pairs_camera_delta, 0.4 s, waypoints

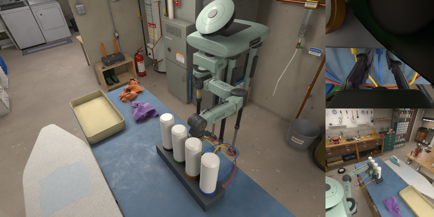R 182 254 1048, 9 77 63, -56 -49 67, 28. Base. Camera 922, -9 -77 -64

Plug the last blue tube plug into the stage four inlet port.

position x=+16 y=-52 z=-6 rotation rx=-4.1 ry=+0.3 rz=+1.0 grip=+22 | base forward=+0 left=+0 turn_left=+0.0
